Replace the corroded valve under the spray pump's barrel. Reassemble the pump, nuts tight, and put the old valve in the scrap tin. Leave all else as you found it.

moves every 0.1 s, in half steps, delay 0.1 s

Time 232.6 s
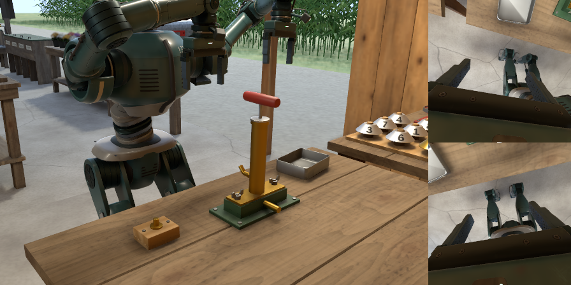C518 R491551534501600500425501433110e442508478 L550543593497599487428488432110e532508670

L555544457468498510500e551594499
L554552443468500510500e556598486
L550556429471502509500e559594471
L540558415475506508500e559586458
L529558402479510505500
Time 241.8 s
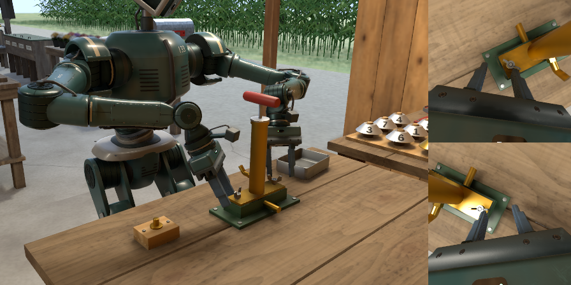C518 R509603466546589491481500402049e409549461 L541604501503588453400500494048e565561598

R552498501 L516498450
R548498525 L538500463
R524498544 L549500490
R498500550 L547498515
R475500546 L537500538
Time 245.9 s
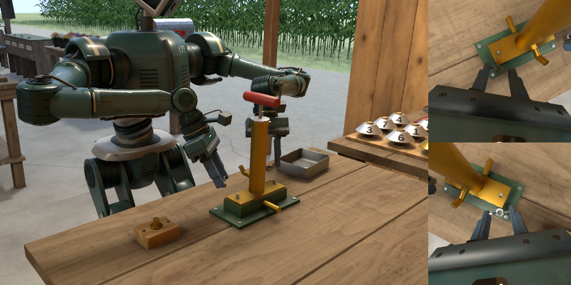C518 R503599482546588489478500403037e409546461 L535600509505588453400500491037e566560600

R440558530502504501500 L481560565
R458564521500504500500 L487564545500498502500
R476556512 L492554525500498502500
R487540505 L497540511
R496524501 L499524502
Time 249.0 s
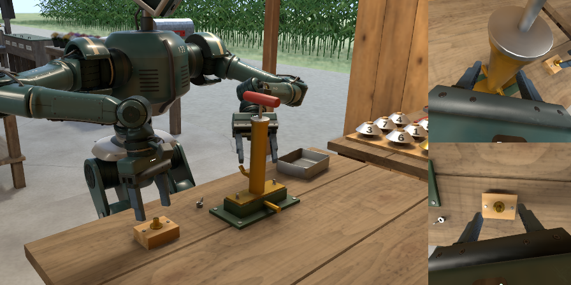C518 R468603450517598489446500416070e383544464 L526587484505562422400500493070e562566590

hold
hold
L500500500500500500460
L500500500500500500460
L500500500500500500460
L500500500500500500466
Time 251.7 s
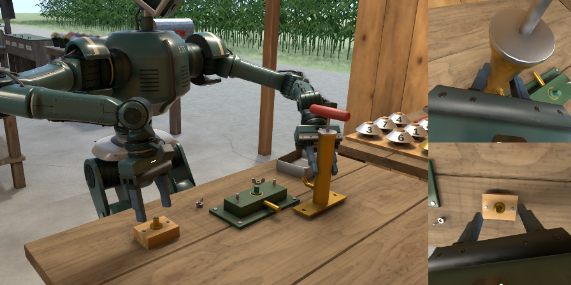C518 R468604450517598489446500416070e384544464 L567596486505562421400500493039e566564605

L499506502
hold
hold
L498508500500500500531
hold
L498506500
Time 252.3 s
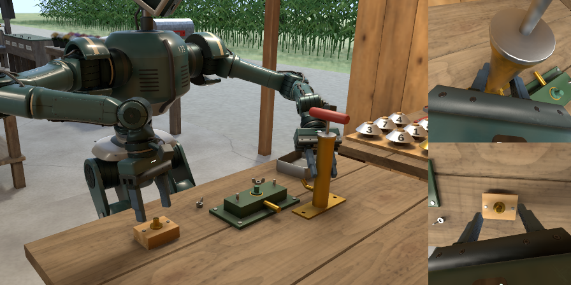C518 R468604450517598489446500416070e384544464 L567596486505561421400500493039e566564605

L500498502
L499494513
L498492525
L492490543504498501500
L483488554509496502500
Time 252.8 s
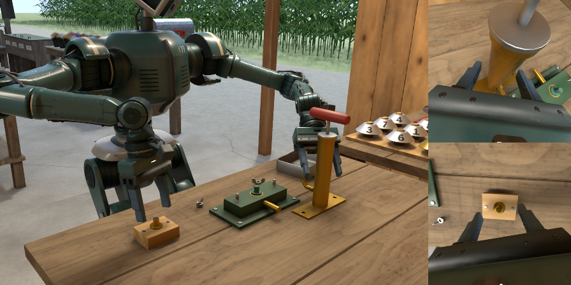C518 R468604450517598489446500416070e384544464 L566596489505561421400500493070e566564607

L464486544516492504500
L444490525527488508500
L425498497537482509500
L412504479544476509500
L403506469546474511500e471476363
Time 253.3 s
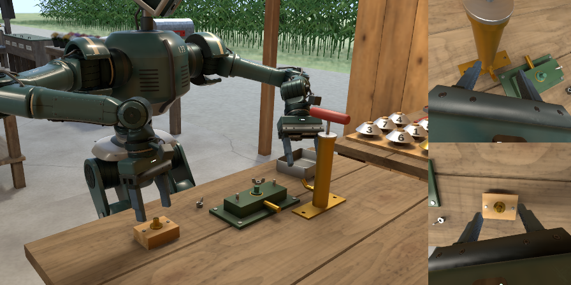C518 R468603450517598489446500416070e384544464 L555594497508575434401497484070e567561606

L401508469548474510500e458470360
L408512472546476511500e446474371
L415516476542478510500
L437520481531484507500
L458524488519490503500
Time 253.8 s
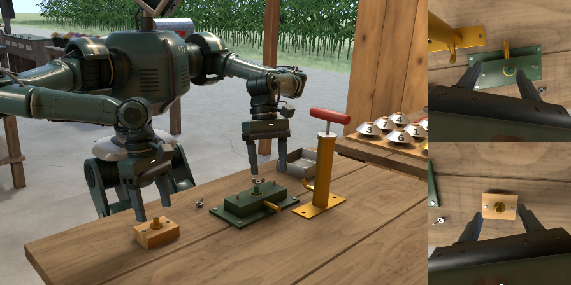C518 R468603450517598489446500416070e384544464 L531597489510595471408498462070e556555572

L482522494509494502500
L493518498
hold
hold
hold
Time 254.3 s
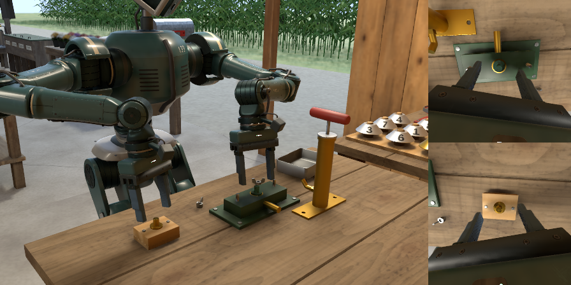C518 R468604450517598489446500416070e384544464 L525601487509598481410500457070e551557566

R502514500500500500460 L500514500500500500460
R502528500500500500460 L500526500502500500460
R502530501500500500460 L500530500502500501460
R504520501498500499460 L500520502500500502460
R502512500498500499460 L500510502500500500460
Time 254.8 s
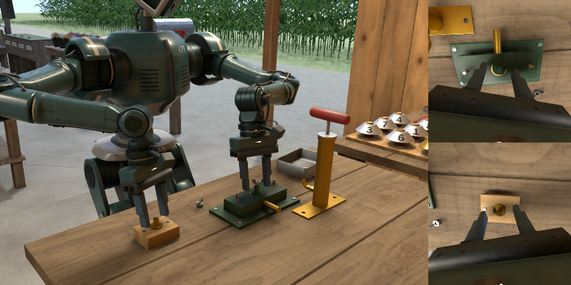C518 R469608450517598489445500416047e384545464 L525606487509598482410500457045e550558566

R500504500500500500465 L500504500500500500467
hold
hold
hold
L500498500
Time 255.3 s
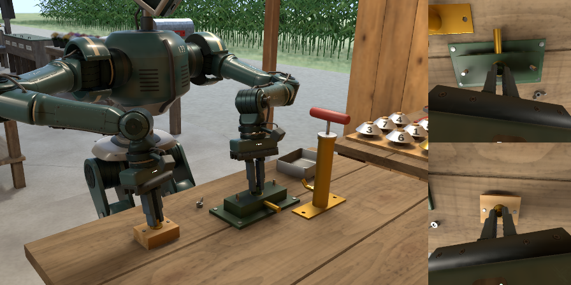C518 R469609450517598489445500416012e384546464 L525607487509598482410500457012e550559566

R500492500 L500492500
R502484501 L500482500
R505470503500500500504 L500468502500500498504
R510460508 L504458507
R529454517 L514456521500498500500
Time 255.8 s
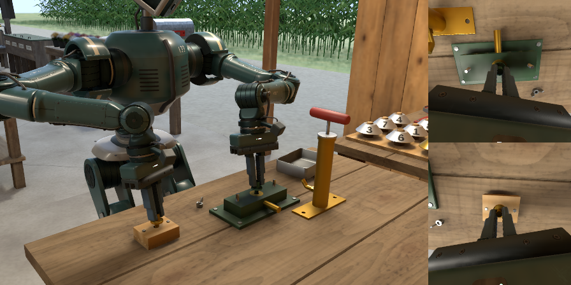C518 R469605451517598489445500416012e385545463 L525602487509598481410500457012e550558566

R549458531 L526462539
R573470543e568482485 L543478561500494500500e543488557
R588480552 L553492579500492500500
R595484558 L561500592500492502500
R598488562 L564502597502492501500
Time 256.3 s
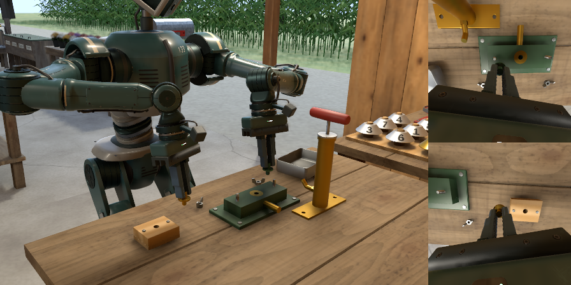C518 R486597461517598489445500416012e398541461 L535596502510598481412500453012e559555577

R600492561500500498500 L566504597502490500500
R600494561 L566504597502490500500
R598496562 L564504595500490500500
R596498560 L564502595500492500500e516488611
R589506556 L564506595500492500500e508484612
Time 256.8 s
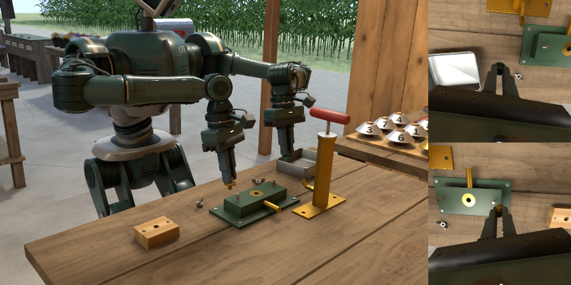C518 R511595478517598489445500416012e426540463 L551597527511598482416500446012e568556605

R576512547 L563508593502492501500
R554520532 L557512587502492501500
R534522518 L550514574500492500500
R515522509 L534514551
R505516503 L521508532500496500500
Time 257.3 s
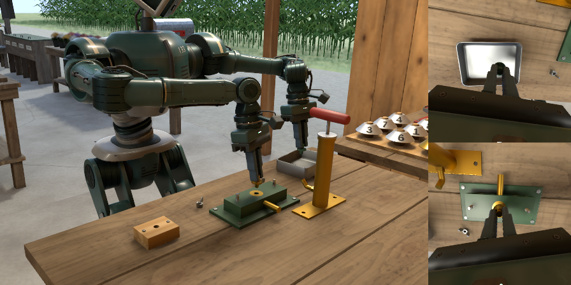C518 R526599487517598489445500416012e444542470 L566599550512598483420500440012e567553631

R500508500 L510504514
hold
hold
hold
R496504501 L500514500
R496510501 L500528500
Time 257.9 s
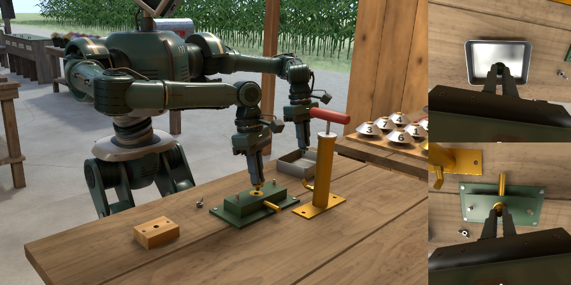C518 R526601488518598489445500416012e445544471 L567600552512598484421500439012e566552636

R496514501 L500540500
R499516502 L502542500
R500518502 L500538500
R500516500 L500528498
R500512500 L500518500
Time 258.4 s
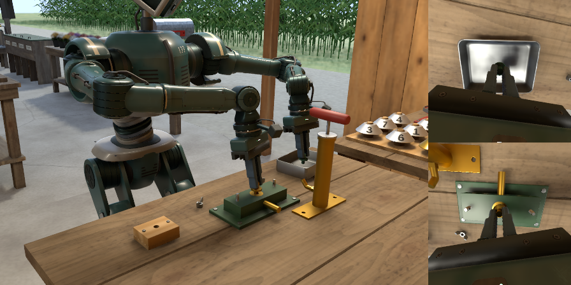C518 R526604488518598489445500416012e444545471 L568609552512598484421500439012e565555636

R500508500 L500512500
R500504500
hold
hold
R500500500498500500540 L500500500500500500540
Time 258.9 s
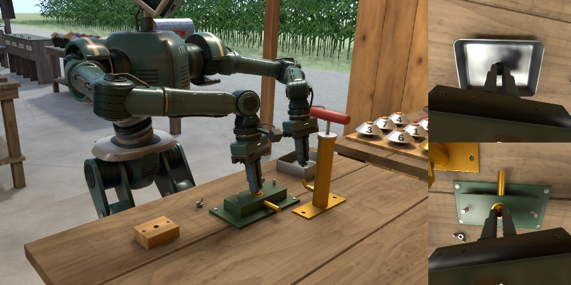C518 R526606488518598489445500416012e444546471 L568612552512598484421500439012e565556636

R500500500498500500540 L500500500500500498540
R500500500500500500540 L500500500500500500540
R500498500500500500540 L500496500500500500540
R500488500500500500540 L500486500500500500540
R498478500500500500540 L500472498500502500540
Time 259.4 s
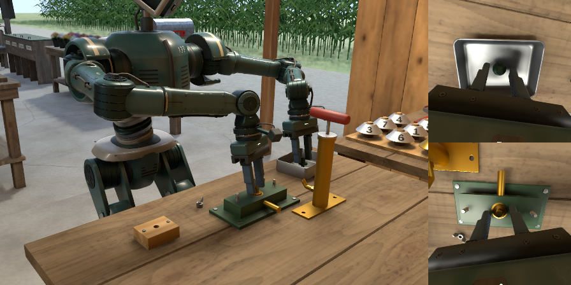C518 R526606488517598488445500416043e445546471 L568612552513598483421500439044e565556636

R485468500499496496540 L500454494498504499540
R471464499499492494535 L500440485493506498540
R450468498496488491500 L496444470486512493539
R430478501494482485500 L498454451477520491500
R414492501492478484500e392492466 L494472437468526489500e500496500
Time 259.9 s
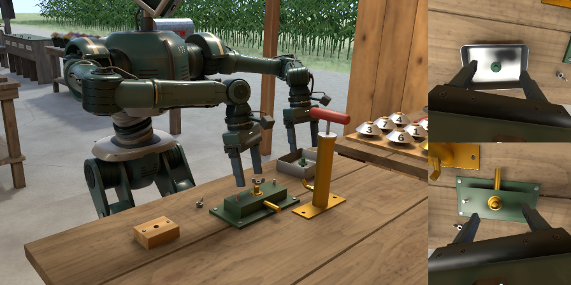C518 R520598488522597487450500414088e437542467 L568600549514596478418499443089e565553636

R409502500491476482500 L494484427464530489500e500500500
R414518501492478484500 L493492425462534487500
R420534502494480485500 L493494423461534485500
R438544501495484489500 L491492424461532485500
R451552502496488491500 L491492424462532487500
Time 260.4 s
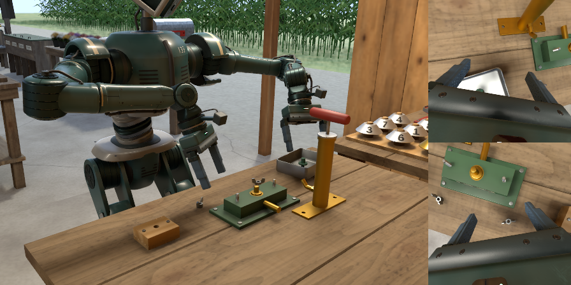C518 R498601487540591487467500405096e409544460 L567596531514583446405495468110e565554635

R469542502499492494500 L493496425466528490500
R482530501499494496500 L495500425471524491500
R493514498 L496506429480518493500
R498506500 L499510438486510495500
L501510454
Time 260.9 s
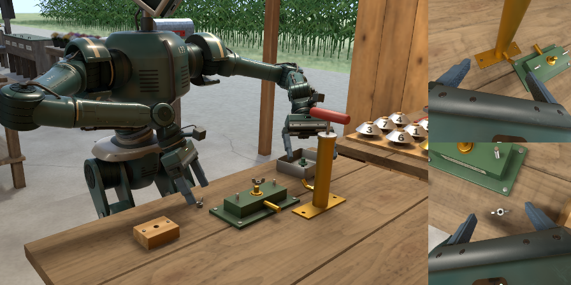C518 R490610487546588488475500403096e398549461 L565595511506564423400500492110e566560628

L501508471
L501504487500500500500
hold
L500500500
hold
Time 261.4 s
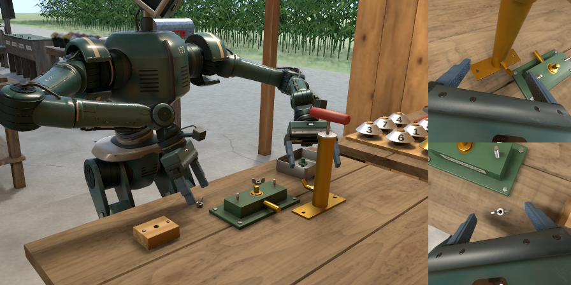C518 R490610487545588488474500403096e398549461 L566597504505562421400500494110e566563623

L500500494500500500460
L503498470500500500460
L504498443500500500460
L504498429500500500460
L505500431500500500460
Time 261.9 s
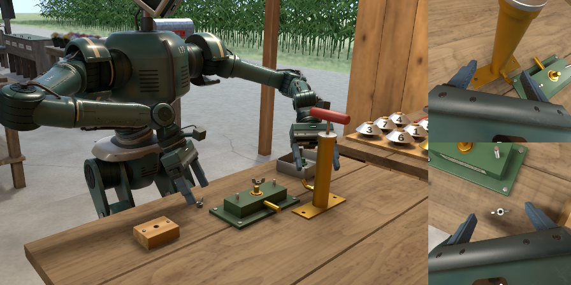C518 R490610487545588488474500403096e399549461 L566597497505562421400500494082e566564617

L505498445500500500460
L503500464500500500460
L502498483500498500465
hold
hold
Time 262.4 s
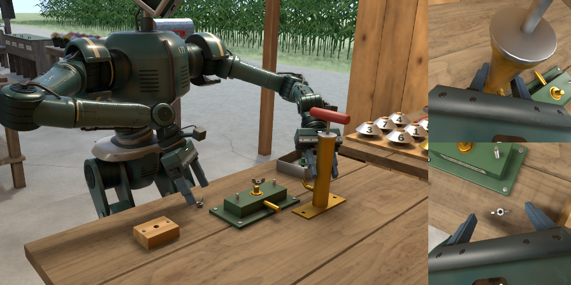C518 R490610487545588488474500403096e399549461 L567597486505562422400500494039e565566604

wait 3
L500492502
L500480502e504484501
L498458500
L491432498
L473416499
